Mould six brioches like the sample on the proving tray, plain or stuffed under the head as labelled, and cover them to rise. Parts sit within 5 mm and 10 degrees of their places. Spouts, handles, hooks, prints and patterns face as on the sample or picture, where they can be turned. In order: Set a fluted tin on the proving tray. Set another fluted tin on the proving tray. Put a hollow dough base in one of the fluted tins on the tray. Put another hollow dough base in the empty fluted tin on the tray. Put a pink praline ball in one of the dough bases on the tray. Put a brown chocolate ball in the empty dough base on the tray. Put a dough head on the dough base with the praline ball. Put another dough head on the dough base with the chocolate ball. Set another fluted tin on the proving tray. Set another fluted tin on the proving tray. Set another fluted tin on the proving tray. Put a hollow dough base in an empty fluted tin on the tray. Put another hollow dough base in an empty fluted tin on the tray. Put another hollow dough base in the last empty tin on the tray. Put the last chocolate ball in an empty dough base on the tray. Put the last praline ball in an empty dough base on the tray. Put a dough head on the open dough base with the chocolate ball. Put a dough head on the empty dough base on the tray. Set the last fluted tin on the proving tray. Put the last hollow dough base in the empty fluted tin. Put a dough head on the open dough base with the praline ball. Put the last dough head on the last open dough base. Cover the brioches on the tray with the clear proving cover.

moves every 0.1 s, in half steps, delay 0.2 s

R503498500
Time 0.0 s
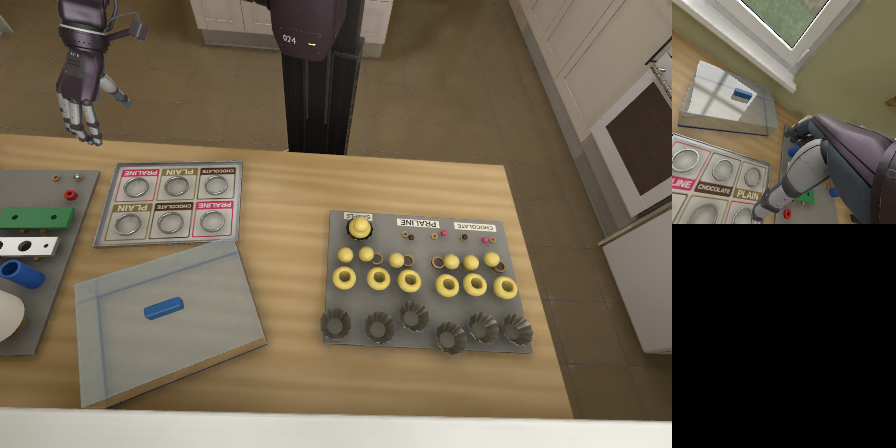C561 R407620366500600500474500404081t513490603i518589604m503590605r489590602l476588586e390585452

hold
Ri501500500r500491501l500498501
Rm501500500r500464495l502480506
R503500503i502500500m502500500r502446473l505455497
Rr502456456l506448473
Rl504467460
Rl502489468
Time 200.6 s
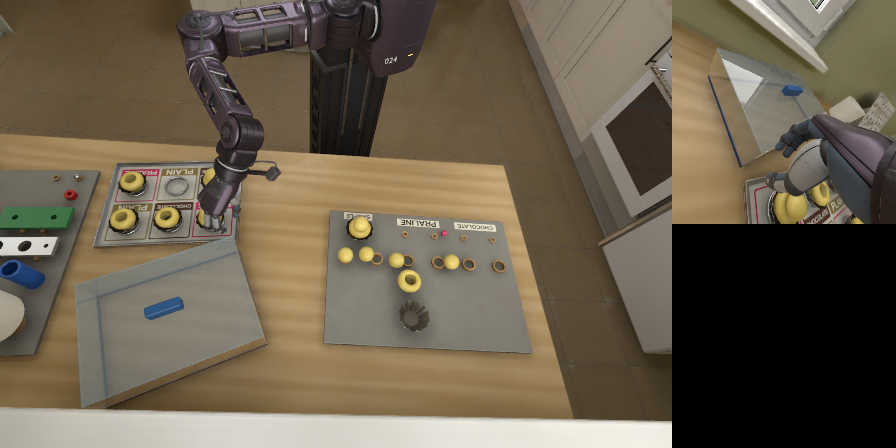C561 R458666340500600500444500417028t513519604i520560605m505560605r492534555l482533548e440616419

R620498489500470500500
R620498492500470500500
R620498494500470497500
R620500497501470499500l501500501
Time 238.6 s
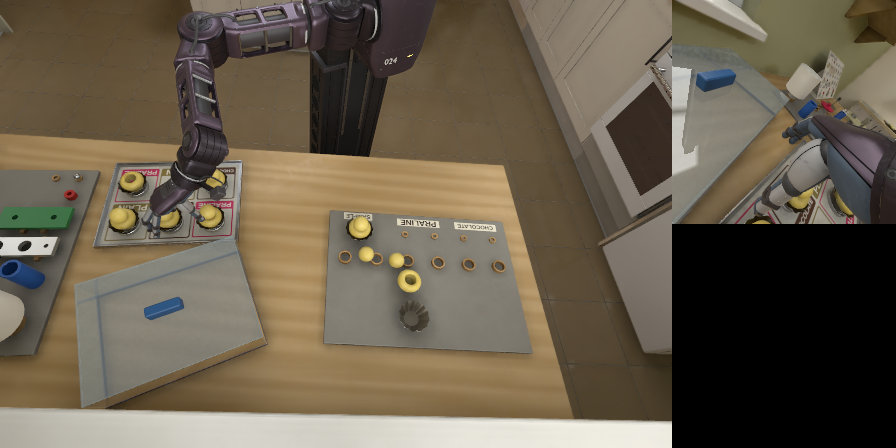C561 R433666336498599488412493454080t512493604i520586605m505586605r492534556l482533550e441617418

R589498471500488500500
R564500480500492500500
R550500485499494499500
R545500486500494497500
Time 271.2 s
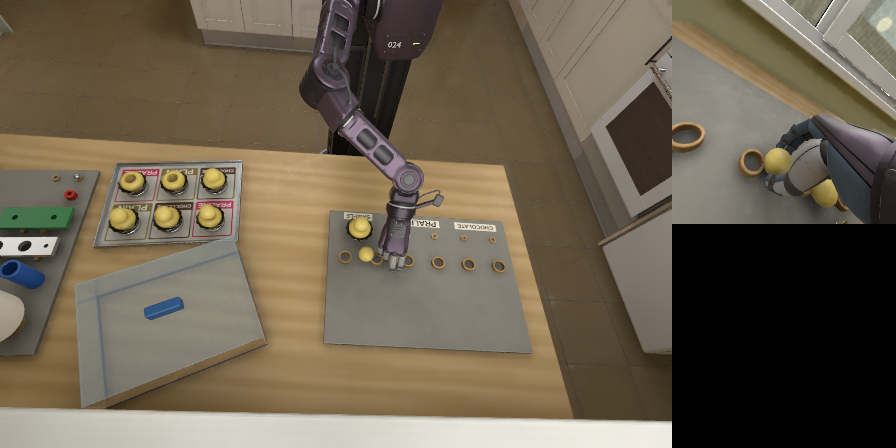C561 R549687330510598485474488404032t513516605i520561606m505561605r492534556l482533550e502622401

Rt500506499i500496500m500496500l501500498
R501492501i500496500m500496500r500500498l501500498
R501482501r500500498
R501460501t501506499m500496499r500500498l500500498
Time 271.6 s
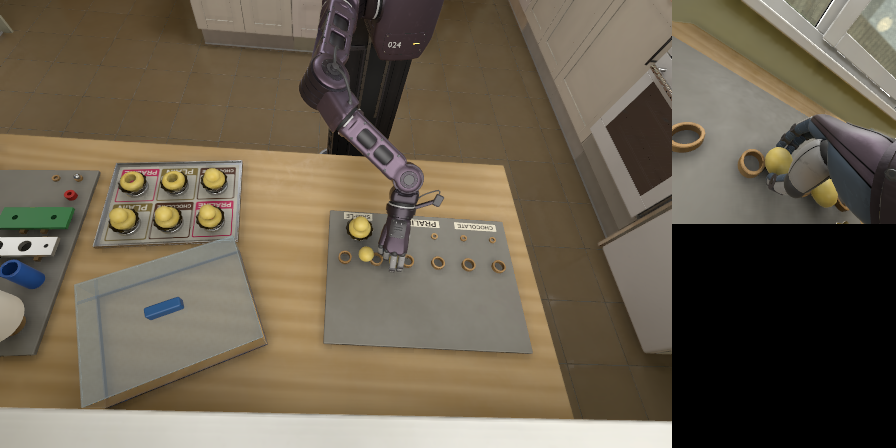C561 R549686330510598485474488404031t512518604i520561606m505561605r492534553l482533548e502622401

R499440504r500501498
R483416508500504500500
R463406514500510500500
R430426523500516500500
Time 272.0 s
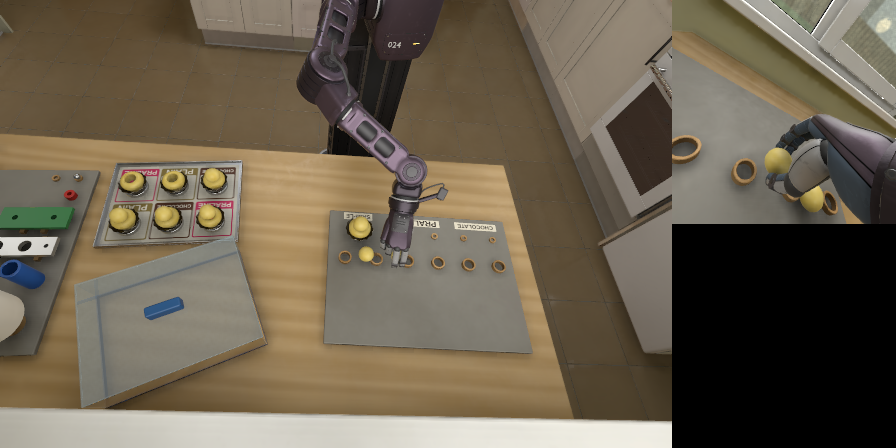C561 R548676330510598484473488405029t513518604i520560605m505560605r492535550l482533546e499616402

R403456533500518500500
R386482538500518500500
R384494538499518501500
R385500537500520503500e419492546
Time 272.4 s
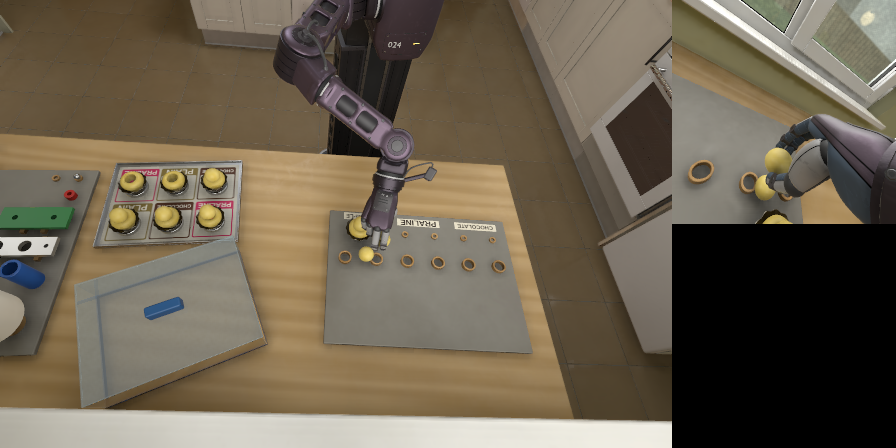C561 R534666335509598483464487408029t513519604i520560605m505560605r492535550l482533546e489610405

R385500537501520501500
R384498538500520500500
R384498538500518500500
R384498538499518501500
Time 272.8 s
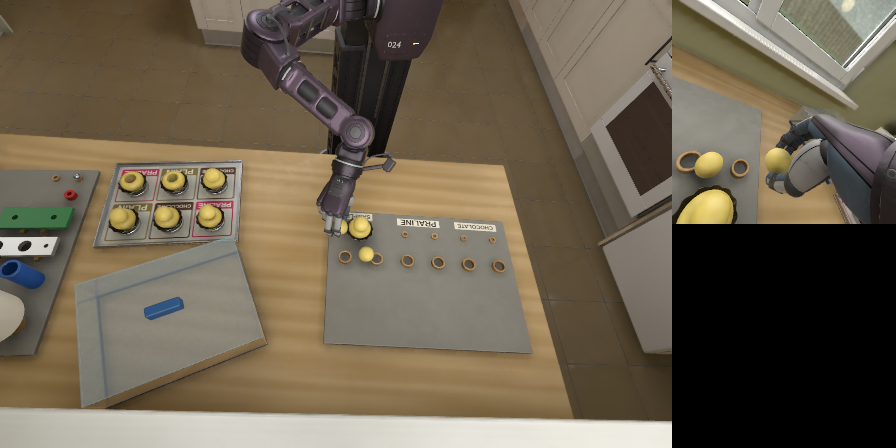C561 R510666341506598482452487413029t513519604i520560605m505560605r492535550l482533546e472609414

R384498538500518503500
R384498538500520503500i499497499r500500499l500501499
R384500538500520500500
R384500538500520500500
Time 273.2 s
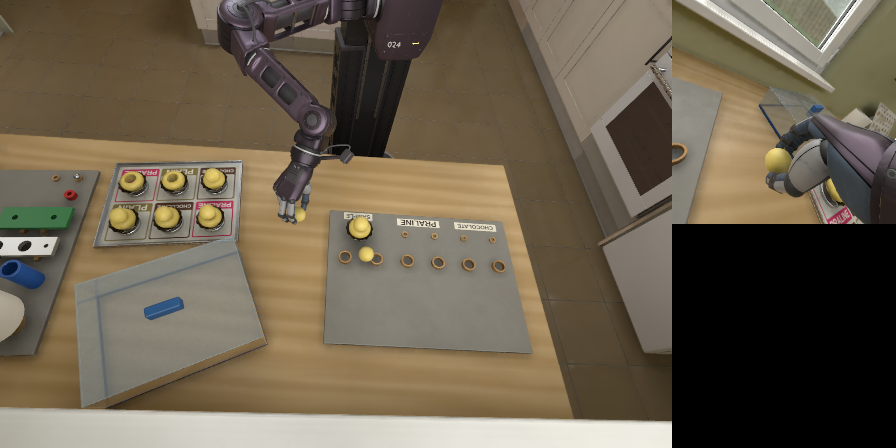C561 R484665349503598481440486421028t513519604i520560605m505560605r492535550l482533546e455611429

R384498538500520500500
R385498537500518503500
R385498537500518503500
R385498537499520501500
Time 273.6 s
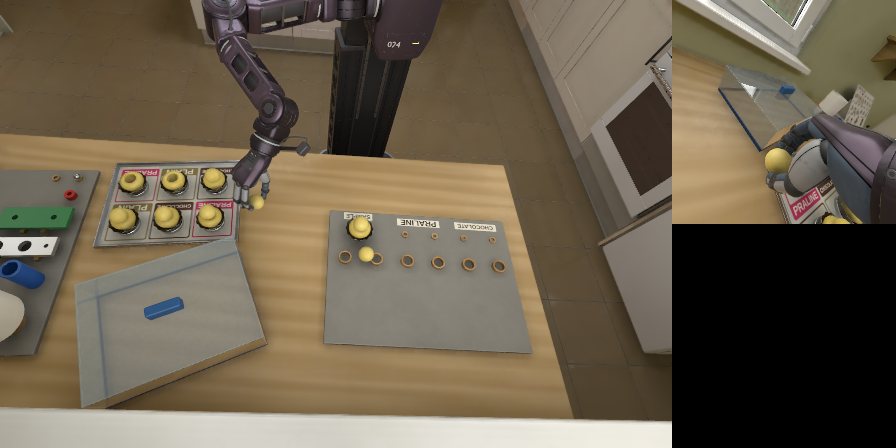C561 R463666356501598481431486429028t513519604i519559605m505559605r492535549l482534545e448614439

R384498538499520501500
R385500537499520501500
R385500537500518500500
R385500537500518500500t499505500m500497499
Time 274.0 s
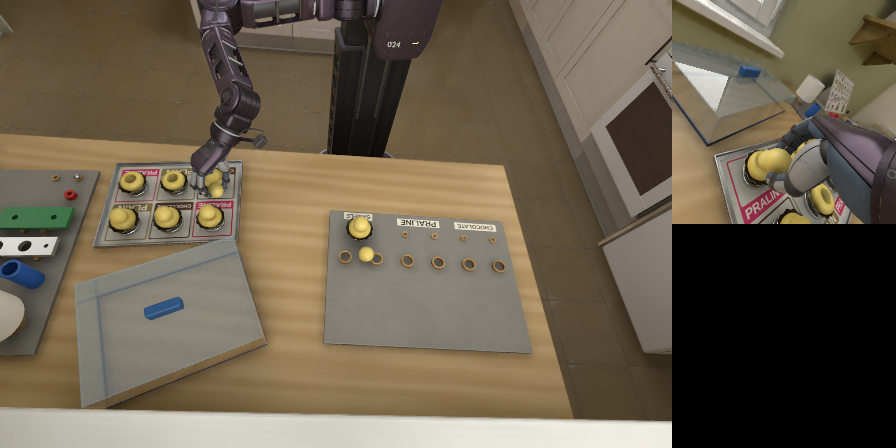C561 R437666364497598480422485439028t513519604i519559605m505559605r492535549l482534545e442618453

R384498538500520503500
R385498537500520503500
R385498537499520501500
R384498535499520501500
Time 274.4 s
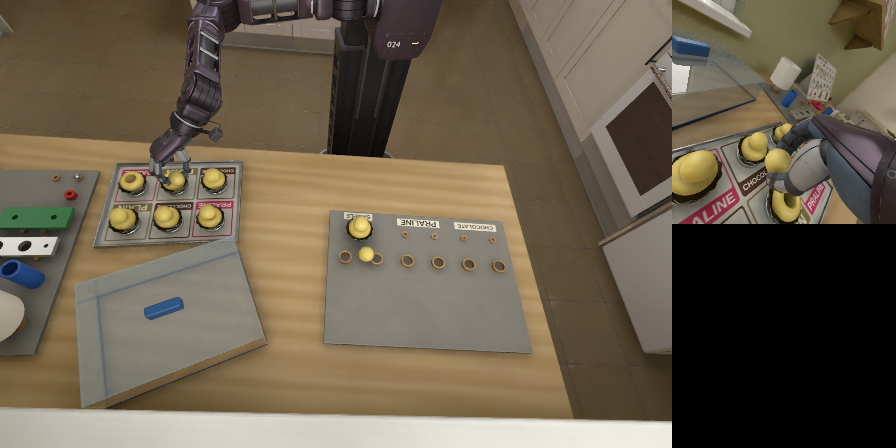C561 R413666371494598481415485450028t512519605i519559605m505559605r492535549l482534545e440619459

R386502535499518501500
R395512533500514503500
R412524527500510503500
R446532516
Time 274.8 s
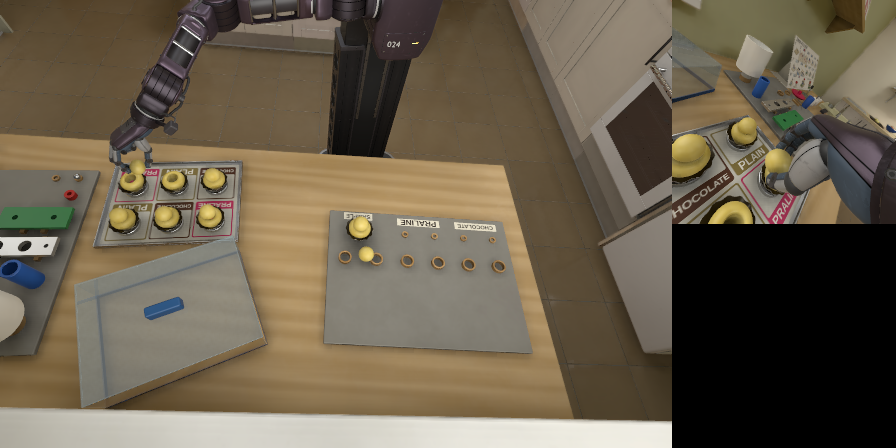C561 R391667378492598481409485460028t512519605i519559605m505559605r492535549l482534545e441619458

R480536508t501506499i500497500m500496499
R499526501
hold
hold
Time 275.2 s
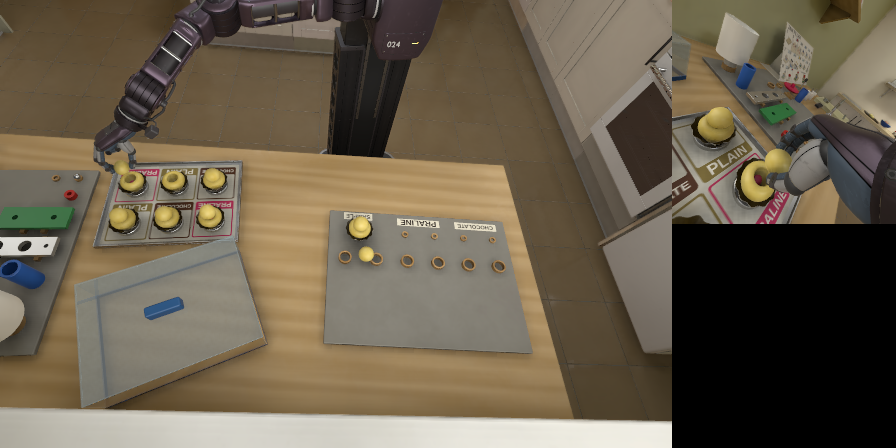C561 R383673380491598482409484462027t512519605i520559605m505559605r492535549l482534545e441620455

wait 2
R506498500
R507498499
R507498499
hold
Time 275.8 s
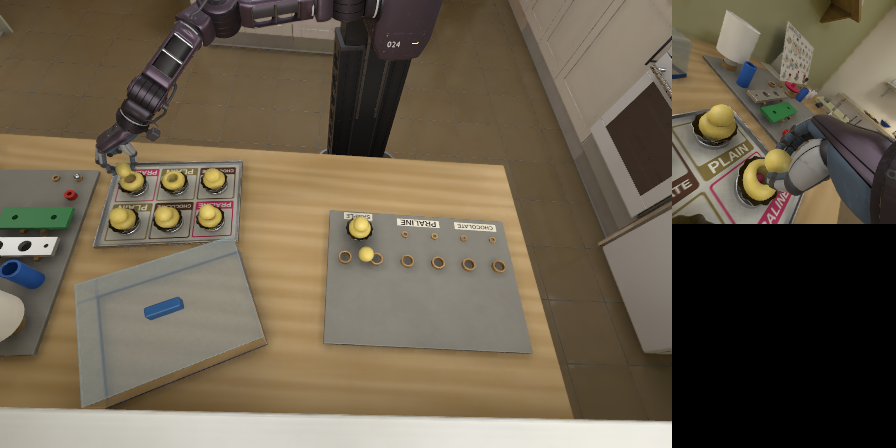C561 R383673379491598482409484462027t513519605i520559605m505559605r492535549l482534545e441620455

hold
hold
R501512501
R500526500
R500530500
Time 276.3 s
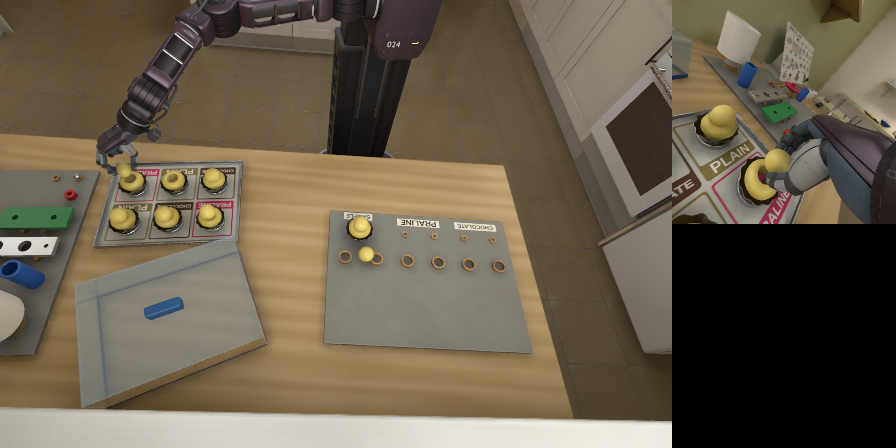C561 R384674379491598481409484462027t513519605i520559605m505559605r492535549l482534545e442620454

R500524500
R501512501
hold
R504498501
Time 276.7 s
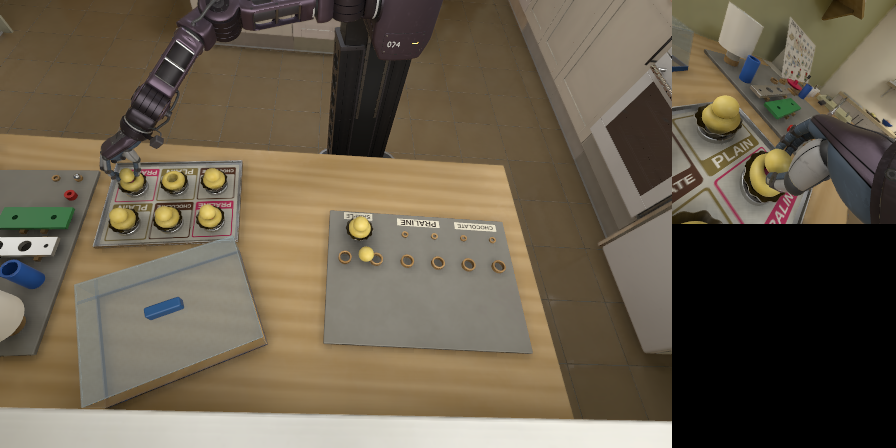C561 R383679379491598482409484462027t513519605i520559605m505559605r492535549l482534545e442621452

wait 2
Rt500503500i500499500m500498500
Rt500499500i500500501m500499500
Rt500498500i500502500m500502500
R504494501t500496500i500504500m500504500
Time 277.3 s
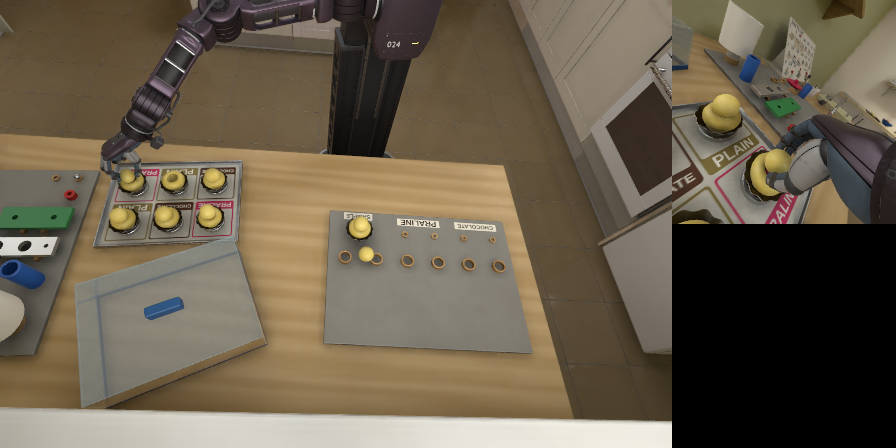C561 R383679379491598481409484462028t513518605i520559606m505559605r492535549l482534545e442621452

R504468501t500490500i500510500m500511500r500500502l500500501
R510442499i500510500m500510500r500499504
R538432491501496499500
R572440480504492499500t500498500r500499504l500500501
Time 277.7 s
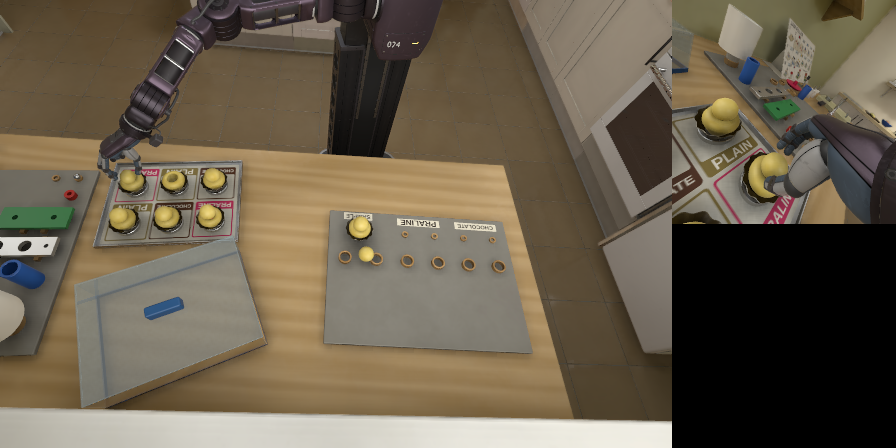C561 R384674379491598482409484462045t512510605i520568606m505568605r492534551l482534546e442620454

R597460470504490499500r500500502l500500501
R609480466503490500500r500500502l500500501
R614494465504488499500l500500501
R614500465504488499500l500500501
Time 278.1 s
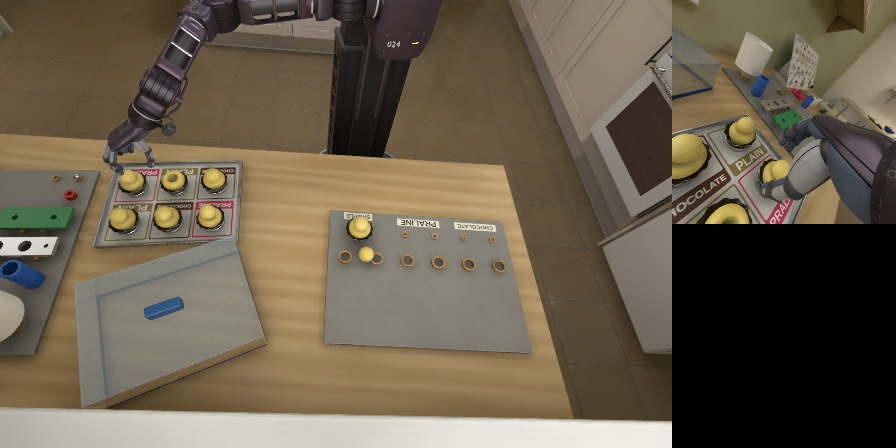C561 R400666374492598483411485457050t512508605i520570606m505570605r492534555l482534547e441619458

R615500463504488499500l501499503
R614500465504490499500
R615498466506488497500
R615498463506488497500
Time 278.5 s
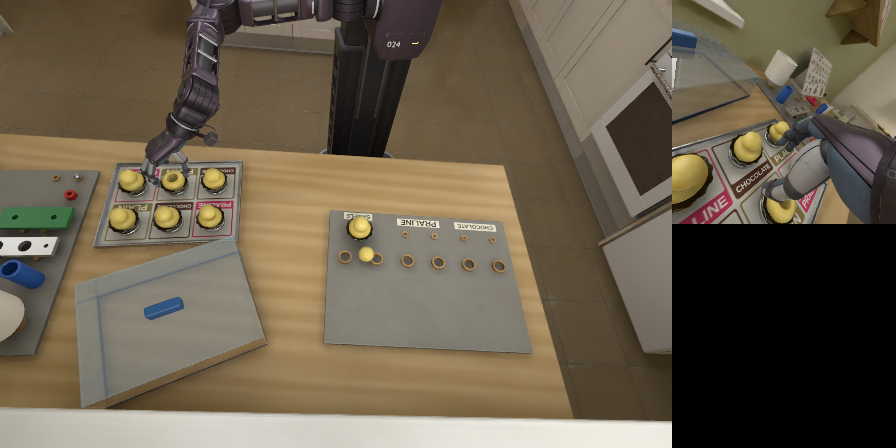C561 R422666367494599485415487450050t512508605i520570606m505570605r492534555l482533549e442618454

R614500465504488499500
R614500465504490499500
R614498465504490499500
R616498465504488499500
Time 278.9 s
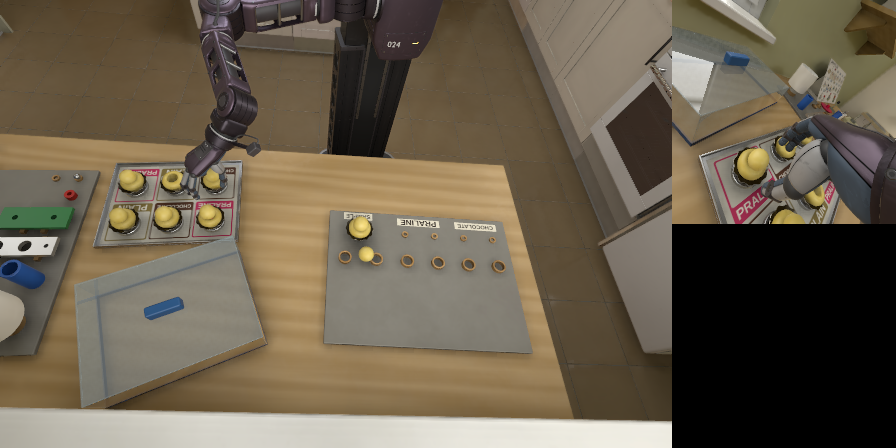C561 R442666361495599488418489444050t512508605i520570606m505570605r492534555l482533550e444618447

R616500465506488500500
R615500466506488500500
R615498466506488497500
R614498465506488497500e563444433
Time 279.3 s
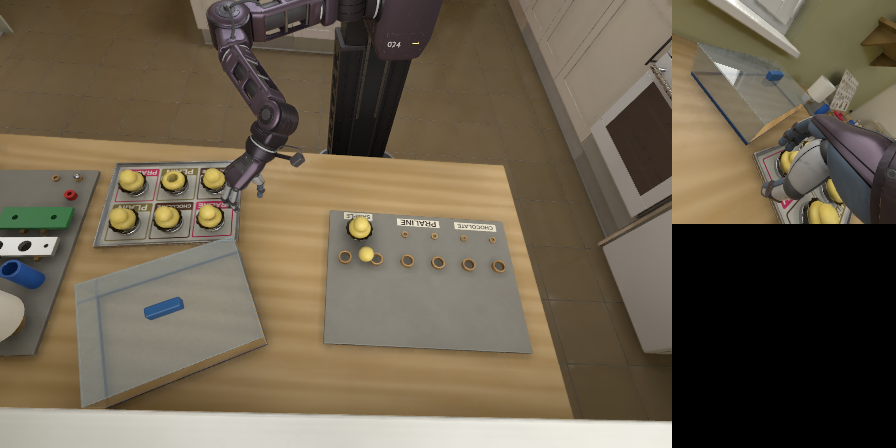C561 R464666354496600491422492437050t512508605i520570606m505570605r492534555l482533550e451617435

R612498466504490499500e576414432
R611494465503490500500e581432435
R612496466504490499500e580470442
R614500467504488499500e584480446
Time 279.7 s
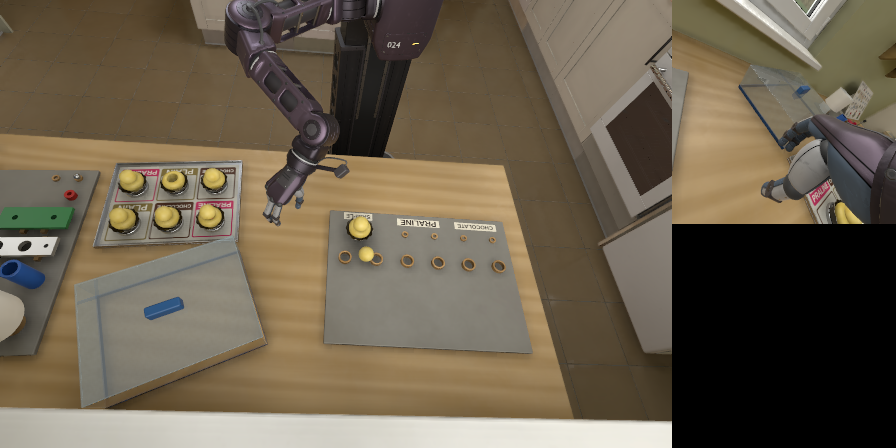C561 R489666346498600494428495431050t512508605i520570606m505570605r492534555l482533550e467605418

R614500467504488499500e587484452
R614498467504488499500e590494454
R614502467504488499500e591508459
R608508467504490499500e592512466
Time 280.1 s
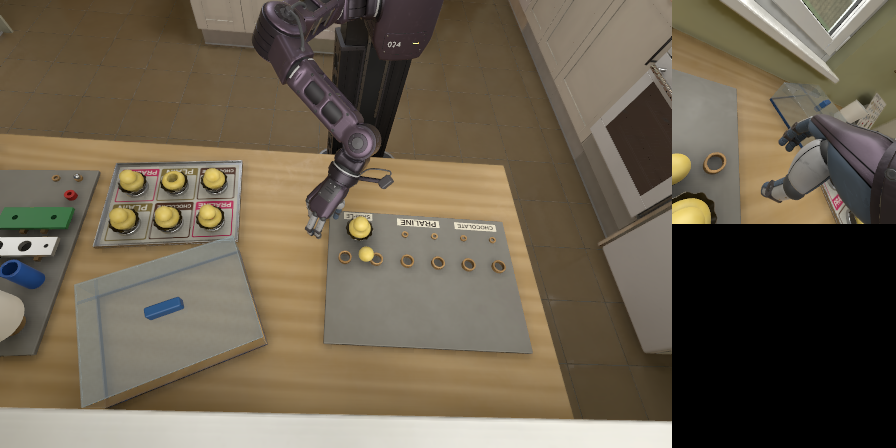C561 R511666339499600498434498425050t512508605i520570606m505570605r492534555l482533550e485603408

R591526473501492499500e581526471
R568544481501494499500
R537552492500496500500
R514544497
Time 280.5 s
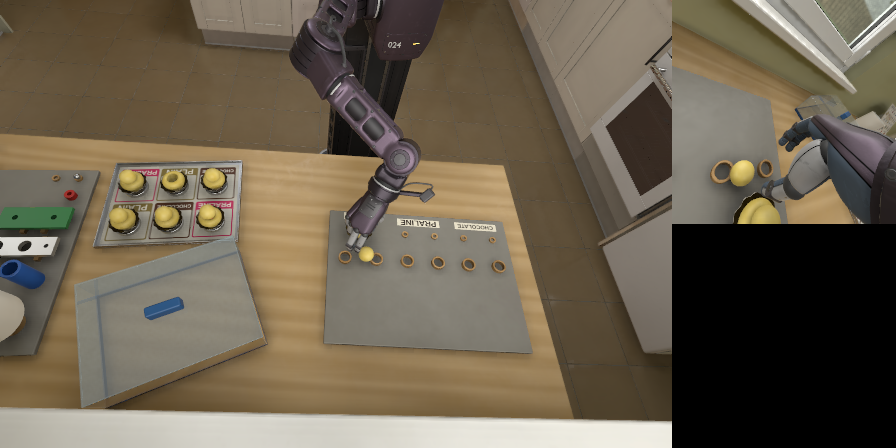C561 R530671334500600500438500422050t512508605i520570606m505570605r492534555l482533550e501607402

R503526503
hold
hold
hold
